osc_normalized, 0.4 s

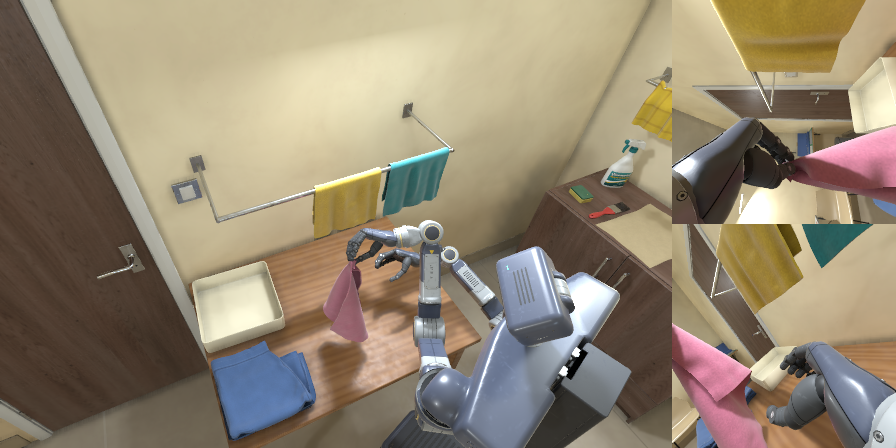R 516 -123 1012, 8 96 -28, 98 -2 19, 58, tips 15 10 124, 21 83 126, 4 83 125, -12 84 121, -28 86 110. L 512 55 1241, 8 86 -51, -92 -13 -36, 1, tips 16 -37 125, 22 -52 126, 4 -53 126, -12 -47 122, -28 -49 109. Base. Camera 9 609 2159, 50 -48 -72, -69 -72 0

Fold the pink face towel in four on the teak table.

[-0.016, 0.033, -0.031, 0.055, 0.238, -0.159, -0.20, 0.000, 0.000, 0.000, 0.000, 0.000, 0.000, 0.000, 0.000, 0.000, 0.000, 0.000, 0.000, 0.000, 0.000, 0.000, 0.023, -0.001, 0.003, 0.056, 0.034, 0.043, 1.00, 0.000, 0.000, 0.000, 0.000, 0.000, 0.000, 0.000, 0.000, 0.000, 0.000, 0.000, 0.000, 0.000, 0.000, 0.000, 0.000, 0.000, 0.000]
